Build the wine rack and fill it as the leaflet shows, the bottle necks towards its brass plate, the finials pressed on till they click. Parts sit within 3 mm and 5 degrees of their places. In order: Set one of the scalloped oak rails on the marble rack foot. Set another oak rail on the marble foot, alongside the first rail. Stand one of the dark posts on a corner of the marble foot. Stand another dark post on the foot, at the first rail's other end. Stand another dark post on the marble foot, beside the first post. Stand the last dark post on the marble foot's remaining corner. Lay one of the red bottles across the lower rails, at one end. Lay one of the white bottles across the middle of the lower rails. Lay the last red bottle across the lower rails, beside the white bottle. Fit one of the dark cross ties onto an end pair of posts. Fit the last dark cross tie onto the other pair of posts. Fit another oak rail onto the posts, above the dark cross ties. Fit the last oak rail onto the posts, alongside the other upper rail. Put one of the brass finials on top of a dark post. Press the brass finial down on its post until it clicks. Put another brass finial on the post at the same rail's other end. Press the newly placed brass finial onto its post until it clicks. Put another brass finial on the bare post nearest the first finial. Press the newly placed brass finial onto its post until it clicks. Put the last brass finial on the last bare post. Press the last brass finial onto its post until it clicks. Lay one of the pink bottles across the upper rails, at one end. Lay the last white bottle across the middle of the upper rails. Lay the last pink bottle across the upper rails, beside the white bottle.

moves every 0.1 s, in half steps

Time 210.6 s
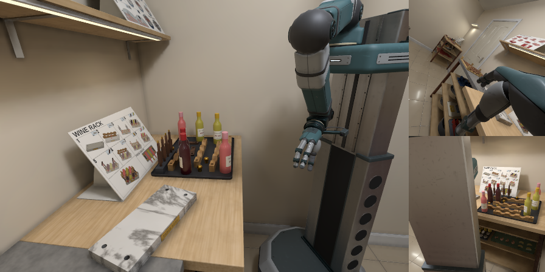C520 R578581394471588462438453437096t515488623i521606624m504606625e566485388

Rt500501500i500499500m500499500
R486494490500502500500t500512501i500488501m500488500
R461484474499506498500t500511501i500486501
R437472457497510495500t500514501i500487500m500488500
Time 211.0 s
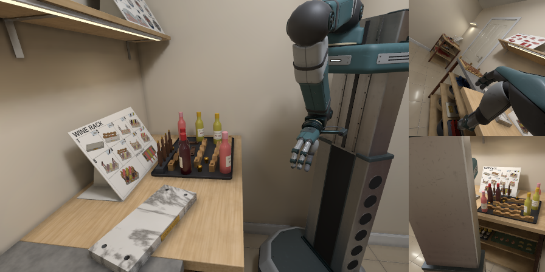C520 R573579390471588462436453439081t515498624i521593625m504596625e565481388

R420464448497512495500t500513500i500488500m500488500
R409460452500514494500t500512500i500488500m500488500
R400460462500518492500t500512500i500488500m500488500
R396458479501522488500t500511500i500488500m500488500
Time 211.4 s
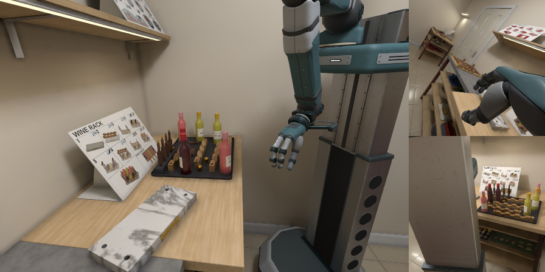C520 R553571381472589465427457447051t515513625i521578625m504581625e560459392

R395458498502524486500t500510500i500495500m500489500
R395456516504526485500t500502500i500495500m500495500
R397456531504528485500t500503500i500498500m500497500
R402454545504528485500i500497500
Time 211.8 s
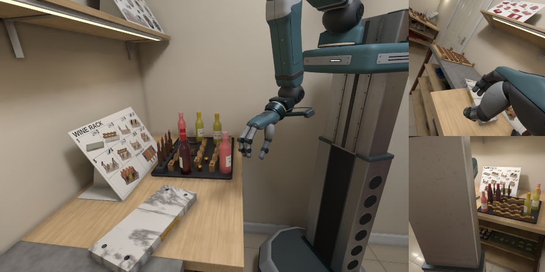C520 R532562385477593471414467462038t515519625i521572625m504573625e555439405

R409456557504528485500t501513498i500492499m500495499
R417456567502530484500t500505499i500496499m500497499
R422454577502530486500t500499500i500502500m500501500
R429454583502530486500m500502501
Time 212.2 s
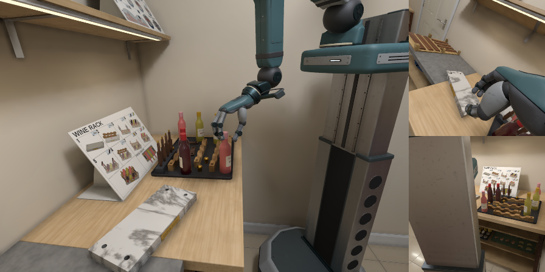C520 R515553399482596477404477481031t515524624i521569625m504571625e554423420

R436456589502530486500
R443456595502528486500
R452456599502528486500
R461454602500530485500
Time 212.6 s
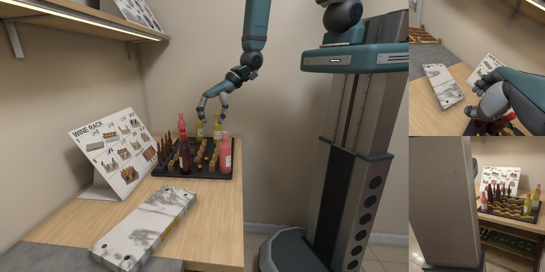C520 R505544418488597480401488502035t515522624i521572625m504572626e558412435

R467454605500530485500
R474456607499530487500
R482456609499530487500
R490456611499528487500
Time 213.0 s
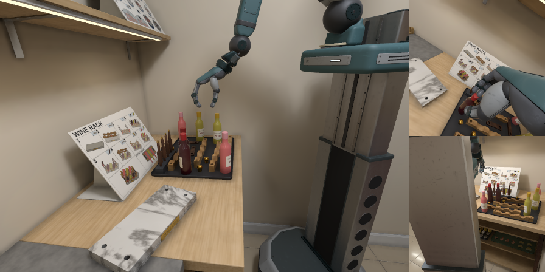C520 R500535440493598480403498523035t515522624i521572625m504572626e564403447

R496456613497528487500
R503456610497530487500
R511456610497530487500
R519456610497528487500
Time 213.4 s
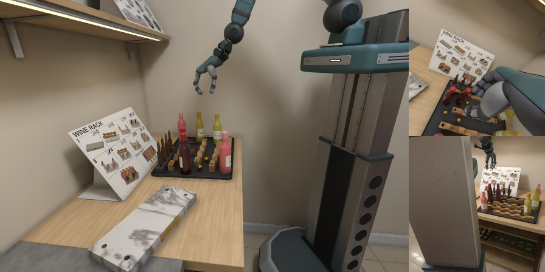C520 R502525462498598478410508544035t515522624i521572625m504572626e573397456

R526456608497528489500
R533456605495530488500
R537456605495530488500
R544454602495530488500
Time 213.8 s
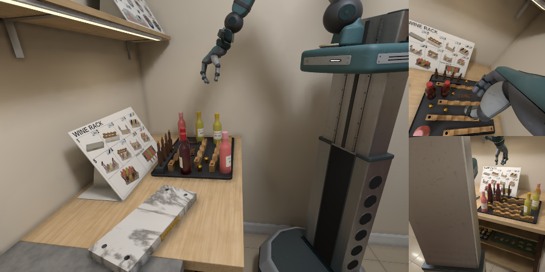C520 R509516483500597474423517561035t515522624i521572625m504572626e583392463

R551454598495530488500
R556456595494530490500
R559458592494528490500
R554464580494524490500
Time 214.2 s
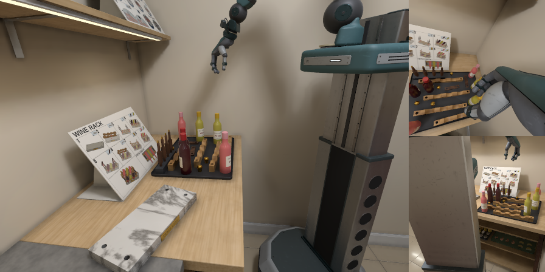C520 R520506501501595469439525575035t515522624i521572625m504572626e593388466

R542472562496520493500
R525482539497512495500
R512494519
R504500507
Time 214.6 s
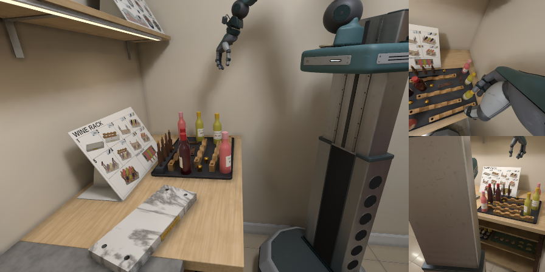C520 R525503507502594467446528579035t515522624i521572625m504572626e597386467

hold
hold
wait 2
R500508500e500508500
R500520500e500520500
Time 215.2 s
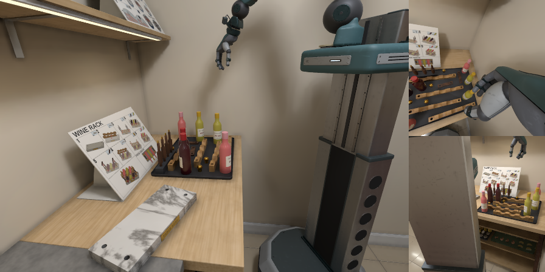C520 R525504507502595467445528579035t515522624i521572625m504572626e597387467

R500532500e500532498
R500542500e500540500
R500552500e495546503
R500554500e495546503
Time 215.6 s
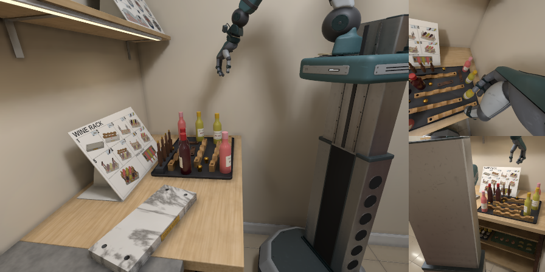C520 R525513507502595467445528579035t515522624i521572625m504572626e596395467

R500548500e498544501
R500542500e500542500
R500542498e500542500
R500540500e502542499
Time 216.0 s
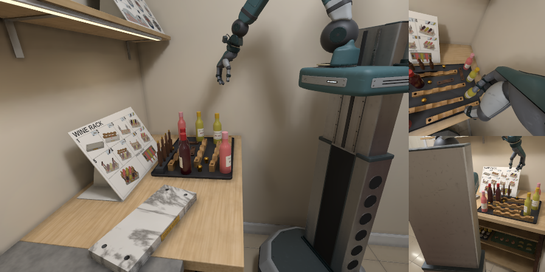C520 R525522507502595467445528579035t515522624i521572625m504572626e596404468

R500544500e500544500
R500544500e500544500
R500542500e502542499
R500540500e502542499
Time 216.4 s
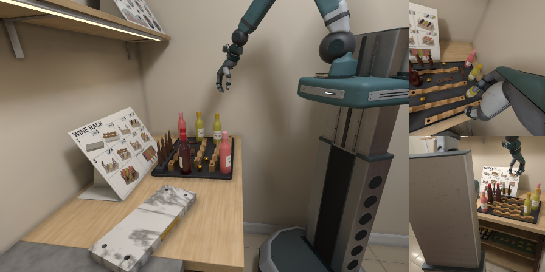C520 R525532507502594467445528579035t515522624i521572625m504572626e596414468

R500542500e502542499
R500544500e500544500
R500544500e500544500
R500536500e505540497
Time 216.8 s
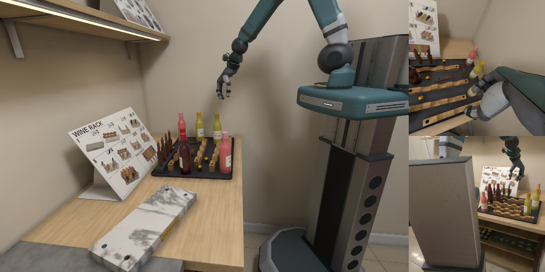C520 R525541507502594467445528579035t515522624i521572625m504572626e596423468

R500524500e507534496
R500512500e505518495
hold
R500500500
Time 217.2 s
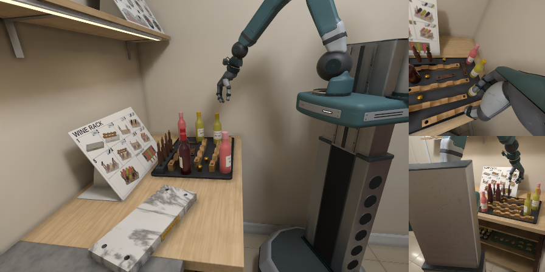C520 R525544507502595467445528579035t515522624i521572625m504572626e597427467

hold
hold
R497500470502492500500
R494500436504482501500
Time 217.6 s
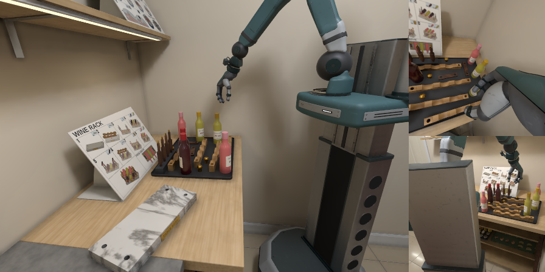C520 R524544503503595468442528577035t515522624i521572625m504572626e597427466

R491498407503472503500
R491498392503468503500
R488498385503464503500
R487498383503464503500
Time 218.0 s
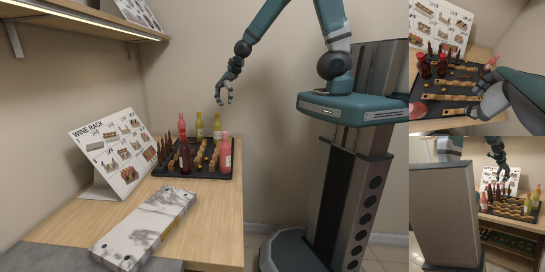C520 R523543482508596473425524562035t515522624i521572625m504572626e601425459

R487498381503462503500
R488498379503462503500
R488500379503462503500
R490498380503462503500
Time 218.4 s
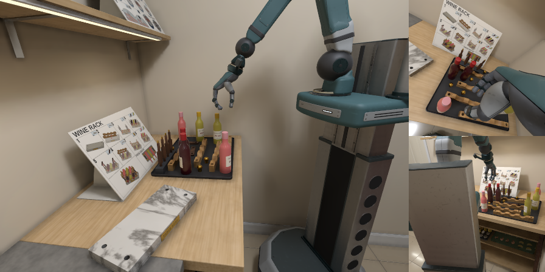C520 R521543460513597479410520539035t515522624i521572625m504572626e602424454

R494498379503462505500
R500498380503462505500
R508498380501462504500
R514498382501462504500
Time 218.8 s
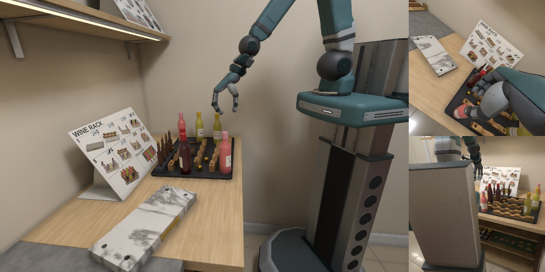C520 R521543437515598485402517514035t515522624i521572625m504572626e603424449

R520498383501462504500
R526498383501462504500
R532498384501462504500
R539498388500462506500
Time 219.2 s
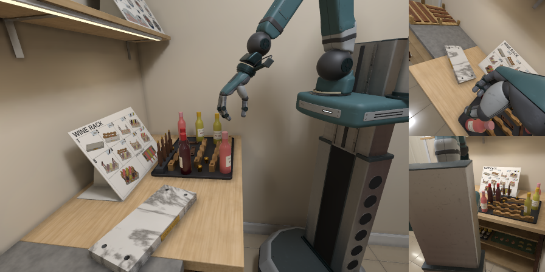C520 R526542415515599492402514487035t515522624i521572625m504572626e605424445

R547498390500462506500
R555498392500462506500
R560498396501462504500
R565496399499462504500
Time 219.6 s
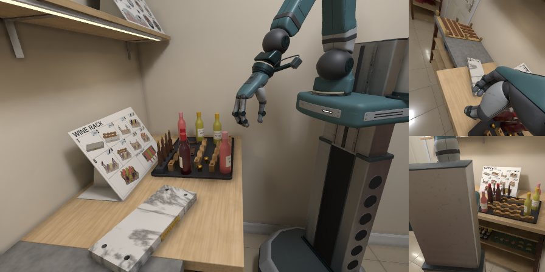C520 R537542395512599497409510460035t515522624i521572625m504572626e607423442

R571496403499462506500
R576498406499462506500
R581500411499462504500
R585498412499462504500
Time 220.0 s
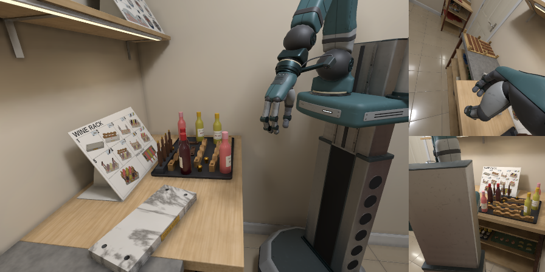C520 R551542377508600500423506437035t515522624i521572625m504572626e610423440

R586498415499462506500
R588498415497462505500
R590498414497462503500
R590498414497464503500
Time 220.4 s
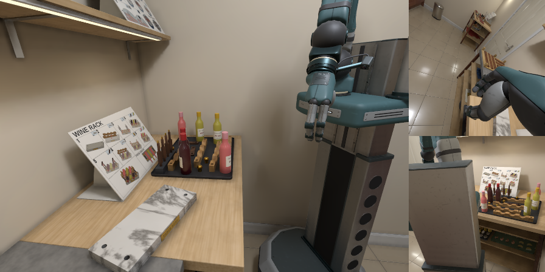C520 R568541360504600501442503418035t515522624i521572625m504572626e612423437

R587500417497464503500
R584498423497466503500
R572498436497474503500
R554498452498480501500
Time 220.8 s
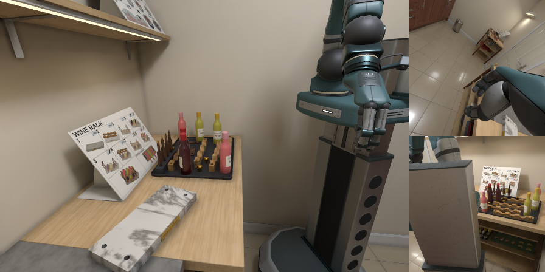C520 R582541346500600501461500408035t515522624i521572625m504572626e613424431

R532500473
R515500489498496500500
hold
hold
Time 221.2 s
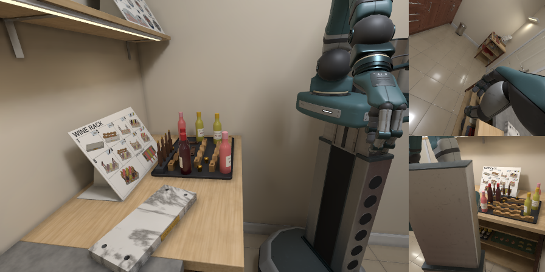C520 R585541344500600500464500407035t515522624i521572625m504572626e614425429

hold
hold
B500500498
B501500493
B503500485
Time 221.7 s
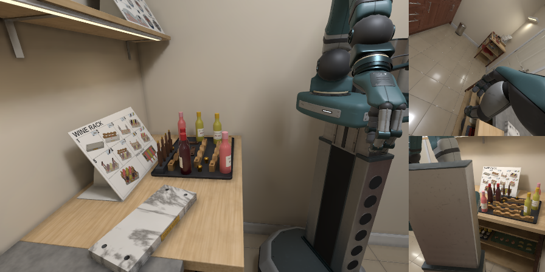C520 R584541344500600500463500407035t515522624i521572625m504572626e613425429

B505500477
B506500469
B507500462
B508500455
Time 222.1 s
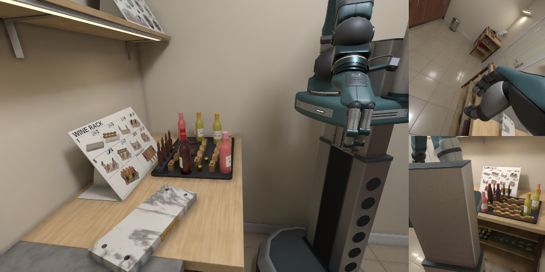C520 R573541349500600500456500410035t515522624i521572625m504572626e609425431

R498500501 B509500449
B511499442
B512499436
B513499432
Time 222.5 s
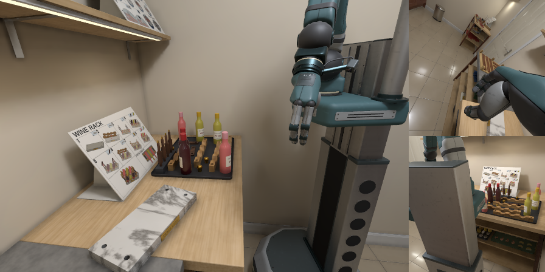C520 R552541360500600500441500419035t515522624i521572625m504572626e601425435

B513499428
B514499423
B515499420
B516499417
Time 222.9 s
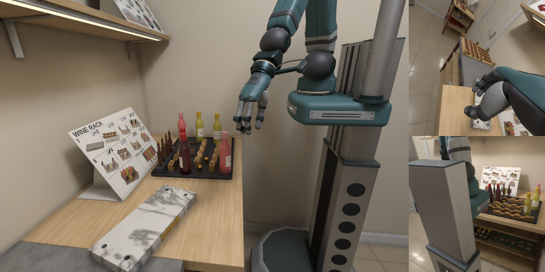C520 R527541381500600500425500434035t515522624i521572625m504572626e592425443

B516499415
R500500502 B516499414
B516499414
B516499414
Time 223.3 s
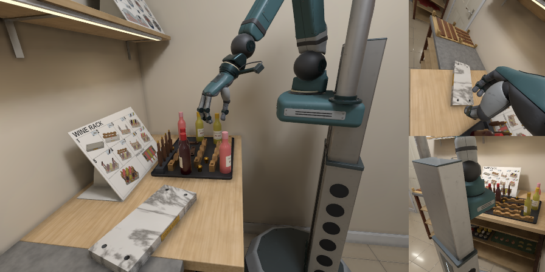C520 R506541410500600500411500455035t515522624i521572625m504572626e584425454

B516499414
B516499416
B515499419
B515499422
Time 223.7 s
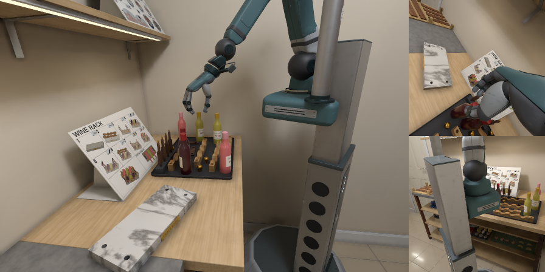C520 R493541442500600500402500478035t515522624i521572625m504572626e580425466

B514499426
B513499431
B512499436
B511499443
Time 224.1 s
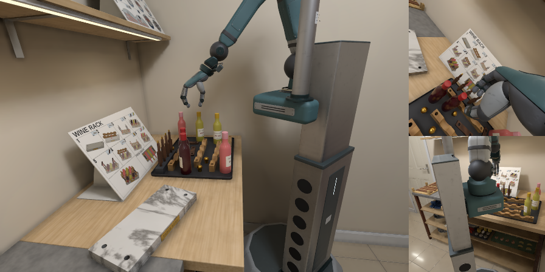C520 R488541471500600500400500498035t515522624i521572625m504572626e578425477

B510499449
B508499455
R500498500 B507499462
R500498498 B506499469
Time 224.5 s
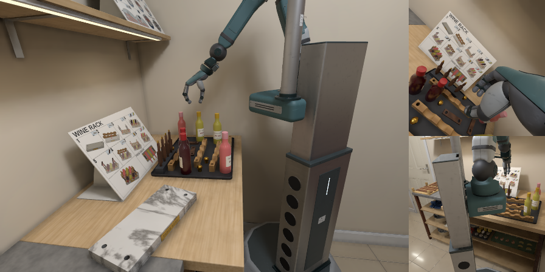C520 R488541491500600500401500512035t515522624i521572625m504572626e578425484

B505500477
B503500485
R500500498 B501500493
hold
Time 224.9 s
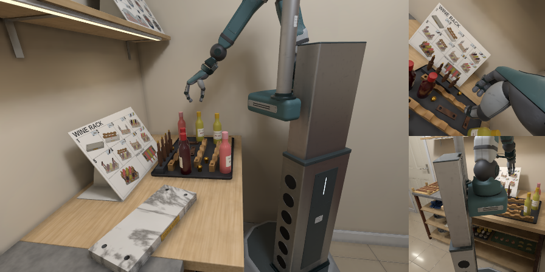C520 R489541498500600500401500517035t515522624i521572625m504572626e578425486

hold
hold
R487528501
R475556502
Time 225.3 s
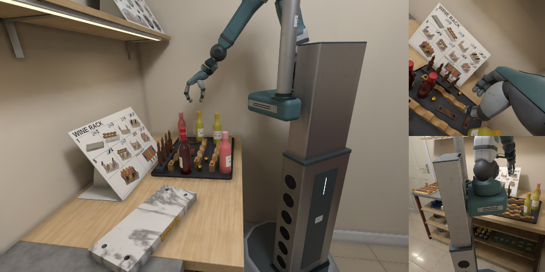C520 R488543498500600500401500517035t515522624i521572625m504572626e576425487

R462582503
R456592503500498500500
R456598503
R456600503
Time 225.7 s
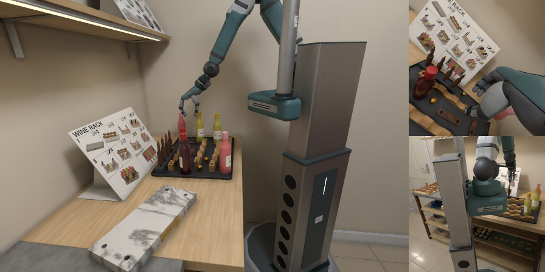C520 R479561498500600500401500516035t515522624i521572625m504572626e556435490

R454600503
R454600503
R456598503
R460592502501498502500
